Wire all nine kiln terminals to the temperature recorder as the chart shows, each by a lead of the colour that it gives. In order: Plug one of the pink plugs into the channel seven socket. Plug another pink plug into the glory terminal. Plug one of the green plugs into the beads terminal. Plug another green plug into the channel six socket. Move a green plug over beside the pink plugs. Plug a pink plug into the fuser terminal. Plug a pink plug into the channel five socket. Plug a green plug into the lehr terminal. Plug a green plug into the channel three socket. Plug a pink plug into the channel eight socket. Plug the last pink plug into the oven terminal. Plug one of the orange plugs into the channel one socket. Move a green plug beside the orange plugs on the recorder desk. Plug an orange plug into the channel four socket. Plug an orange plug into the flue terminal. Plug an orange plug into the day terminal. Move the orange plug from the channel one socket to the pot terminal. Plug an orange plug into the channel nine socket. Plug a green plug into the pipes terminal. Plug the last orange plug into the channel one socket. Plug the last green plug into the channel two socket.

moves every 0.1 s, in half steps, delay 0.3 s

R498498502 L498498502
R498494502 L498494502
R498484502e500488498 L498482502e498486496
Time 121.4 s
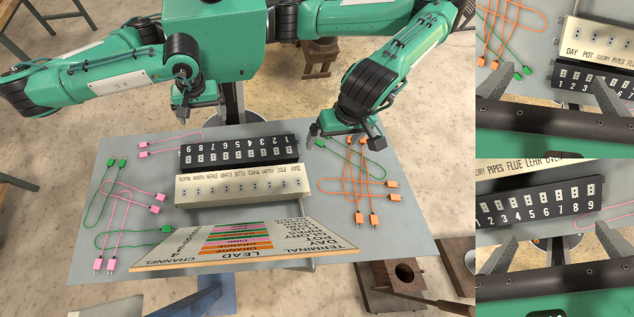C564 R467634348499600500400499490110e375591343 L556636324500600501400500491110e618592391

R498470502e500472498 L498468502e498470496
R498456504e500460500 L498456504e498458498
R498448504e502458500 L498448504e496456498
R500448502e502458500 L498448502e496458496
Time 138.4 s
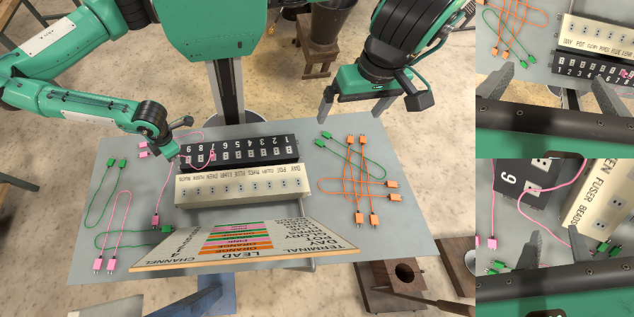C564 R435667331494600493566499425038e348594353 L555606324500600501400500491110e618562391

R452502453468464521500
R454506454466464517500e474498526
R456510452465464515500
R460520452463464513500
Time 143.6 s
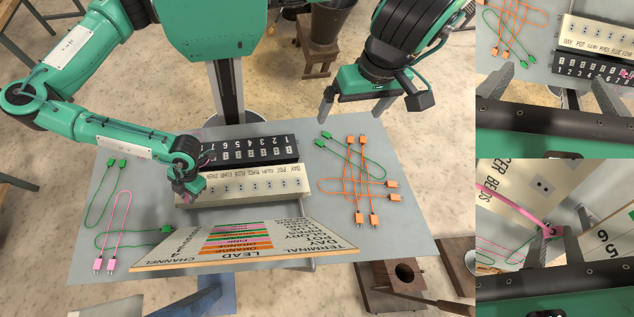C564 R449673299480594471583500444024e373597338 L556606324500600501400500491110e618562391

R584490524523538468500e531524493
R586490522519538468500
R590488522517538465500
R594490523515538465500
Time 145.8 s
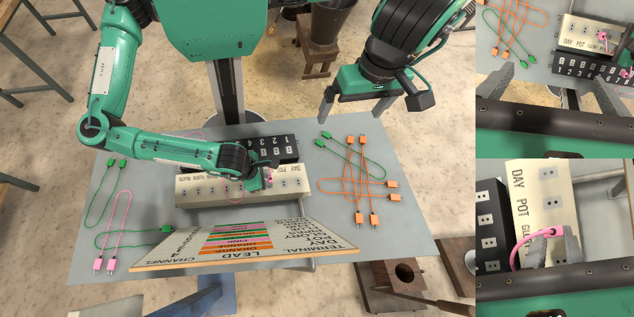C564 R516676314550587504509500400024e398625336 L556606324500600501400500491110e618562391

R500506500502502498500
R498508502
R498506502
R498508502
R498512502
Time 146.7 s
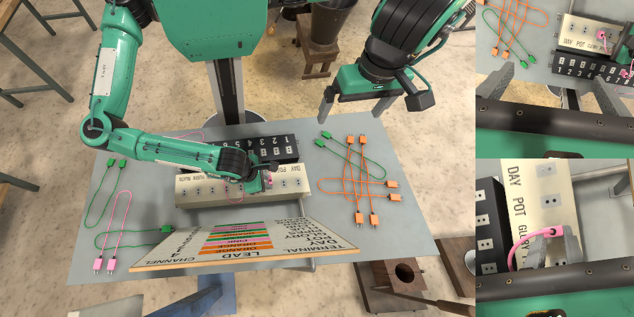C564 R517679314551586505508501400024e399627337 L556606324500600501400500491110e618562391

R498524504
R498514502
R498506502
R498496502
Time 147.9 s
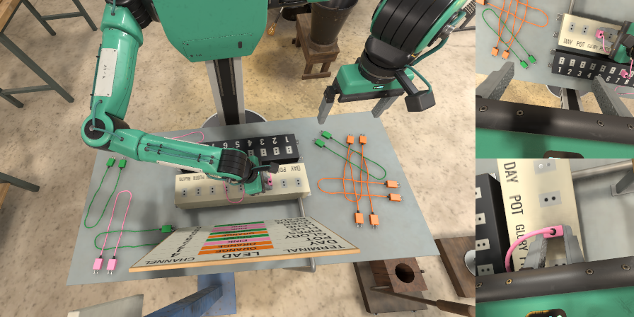C564 R517682314550586505508501400024e399627337 L556606324500600501400500491110e618562391

R496496502
R484474501
R468448501500504502500
R444428501499512510500
R420420501500520518500e453434492
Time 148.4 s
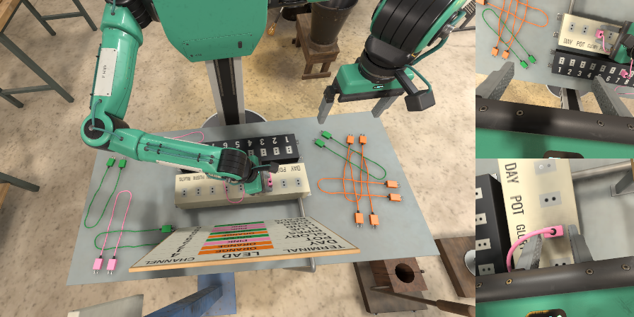C564 R517681314550586505508501400038e399627337 L556606324500600501400500491110e618562391

R397428505502524524500e438430498
R383444509503528528500e433438506
R375462511505532531500e435448512
R372476513507534531500e440458517
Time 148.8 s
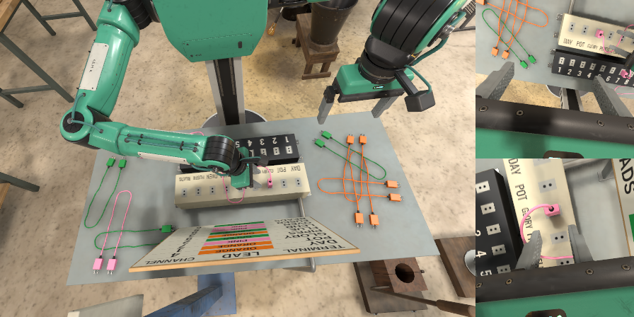C564 R505667313544590500499501400038e389617335 L556606324500600501400500491110e618562391

R370484514509534533500e440464521
R372490515511534533500e448470521
R376492517515536533500e452474522
R378494517517536532500e454478524
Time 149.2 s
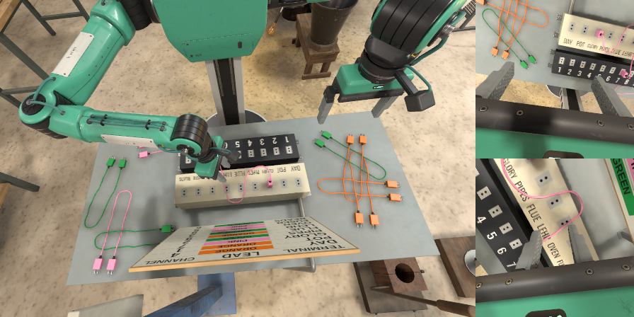C564 R478658315523597495475501403038e374605338 L556606324500600501400500491110e618562391

R380496519519536532500e456480524
R382496519521538530500
R384500520524538528500
R384500520526538526500
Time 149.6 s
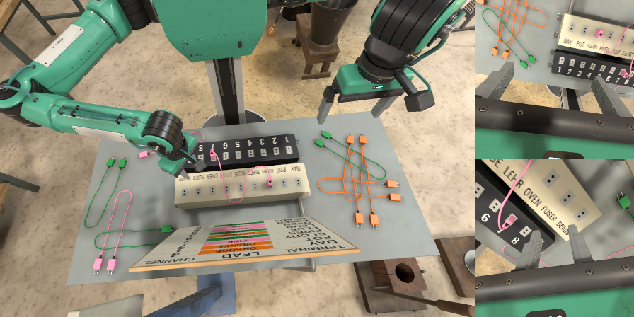C564 R451656318498600502450501413038e362599344 L555606324500600501400500491110e618562391

R383502524528538527500e459480530
R385504524528536525500e463466527
R388504522528536521500e467464529 Le498498496
R390508522530536519500e471468528
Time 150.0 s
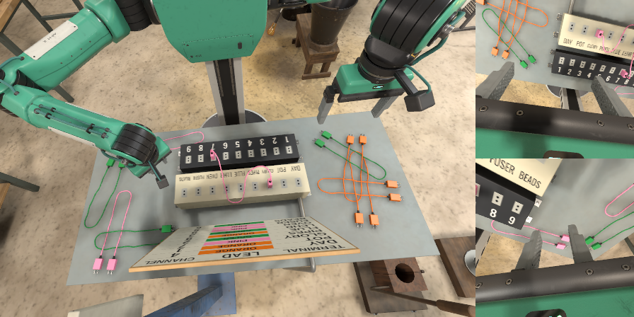C564 R425656322481596522427501431038e351597351 L555605324500600501400500491110e618563391

R390512520531536517500e473476528
R390518522531536513500e478482524
R393530524531534511500e480506520
R399544525531532509500e485528515
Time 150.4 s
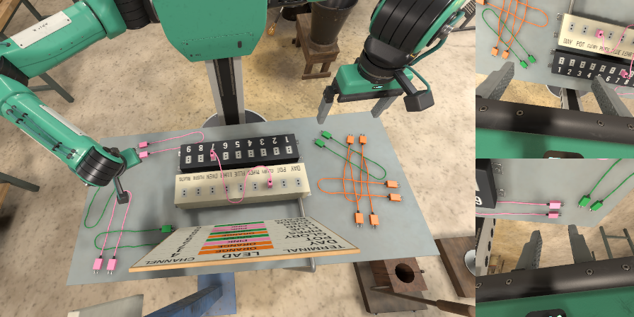C564 R400657327476584549411501455038e343589358 L555606324500600501400500491110e618562391

R415568532530530507500
R436584538526528504500
R460592545524524504500
R480590544518520502500
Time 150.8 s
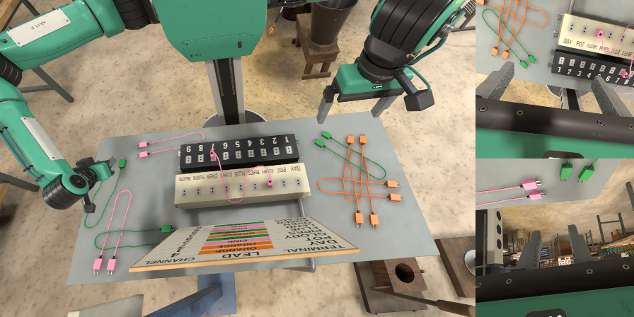C564 R376664331486567573402501481038e337590364 L555605324500600501400500491110e618562391

R492574539510512501500e511536493
R497556532504506500500
R502530518
R503508506
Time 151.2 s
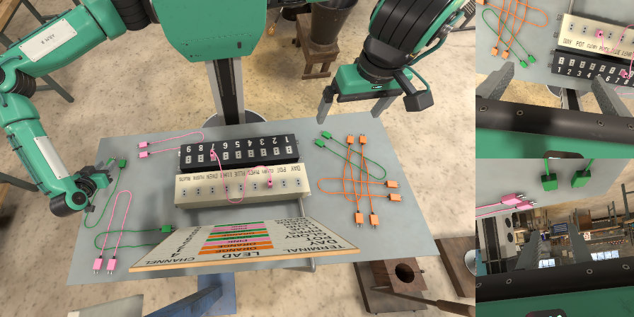C564 R366684340500552585400500500038e337602365 L555605324500600501400500491110e618562391

hold
hold
R500498502
hold
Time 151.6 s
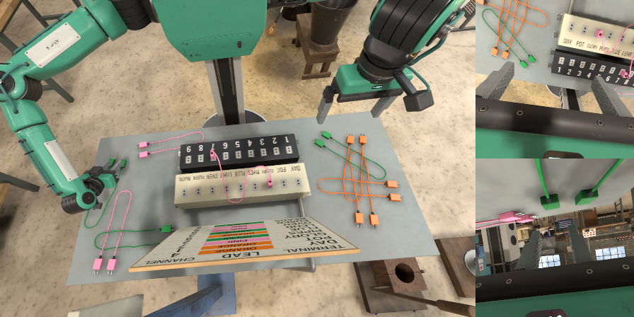C564 R366692344503550586400500503038e338605365 L555605324500600501400500491110e618562391

R502498502
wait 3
R501514510502498500500
R501530516
R500536518
R500536520500500502500
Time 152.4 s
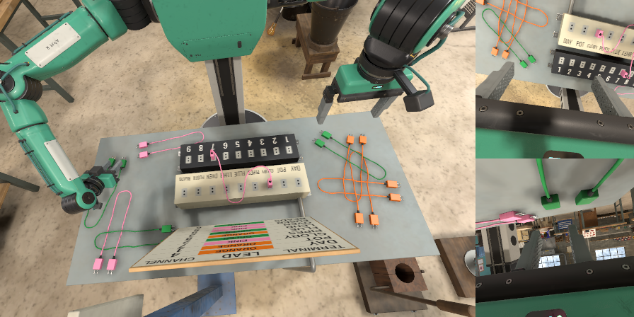C564 R366692344502551586400500503038e338605365 L555606324500600501400500491110e618562391

R498528518
R499520512
R501512508
R501506506
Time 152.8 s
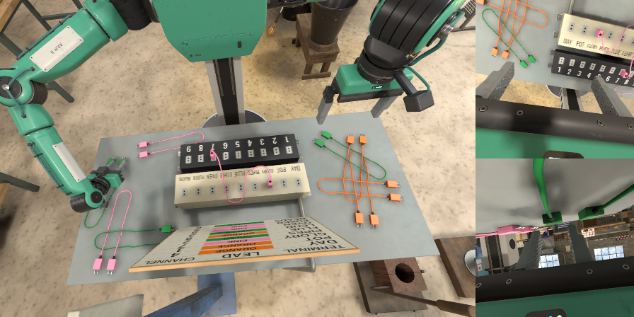C564 R366700348501549587400500502038e339609364 L555606324500600501400500491110e618562391

hold
hold
R500498502500500500462
hold
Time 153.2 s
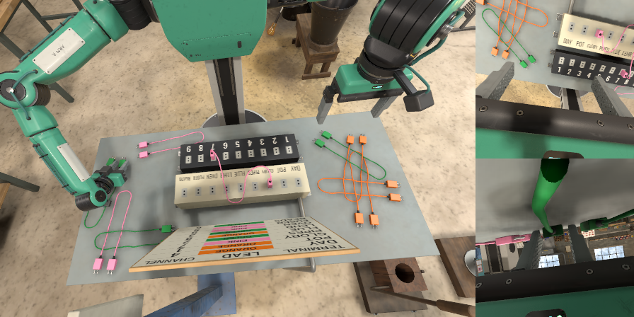C564 R366704349501549587400499502038e339611364 L555606324500600501400500491110e618562391

hold
R502498502
hold
hold
hold
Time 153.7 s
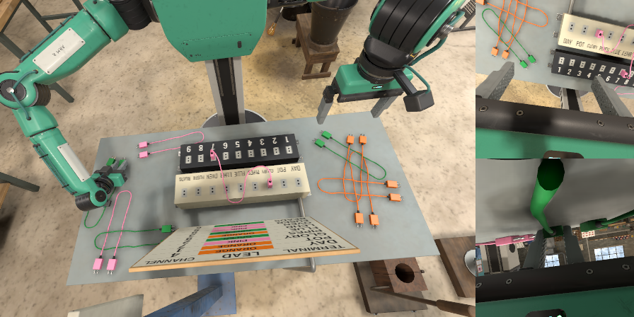C564 R366704349501549587400499502024e339611364 L555606324500600501400500491110e618562391

R502470500498498500500
R502438500494494499500e481460512
R504418496484484499500e472442522
R509412491474472498500e469438529
R517418486468464495500
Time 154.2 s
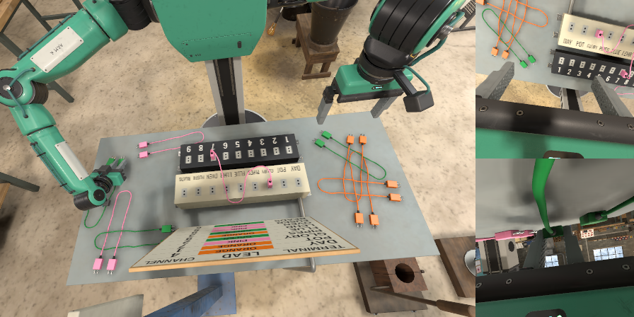C564 R366699349500551586400500500024e338610365 L555606323500600501400500491110e618562391

R528426478465462493500
R539442471465462491500
R547456468467462489500
R553468465467462485500
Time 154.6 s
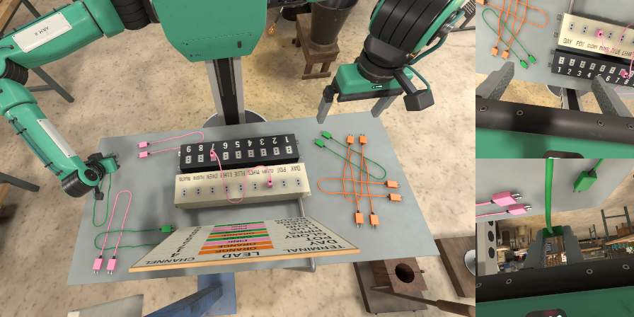C564 R369681346484568571403500478024e331597372 L555605324500600501400500491110e618562391

R558478463468460481500
R561484465470462479500e507484491
R561488465470462477500
R564490464472462475500
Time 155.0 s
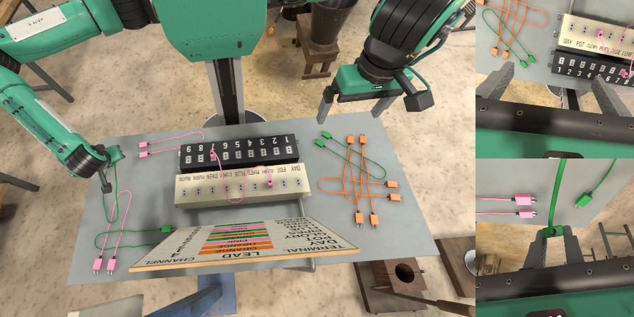C564 R380672338474586544414500450024e330591374 L555606324500600501400500491110e618562391

R564492464474462474500
R565492466476462472500
R567492468479462468500
R569494466479460466500
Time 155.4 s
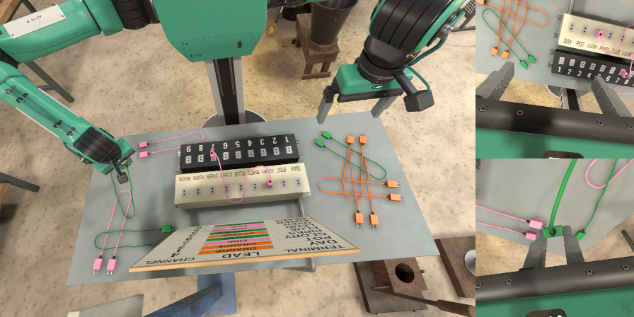C564 R394670330482597517432500426024e331589373 L555606324500600501400500491110e618562391

R569494468481462466500e505504494
R573494468485462465500
R575494467489462465500
R579496467491462463500
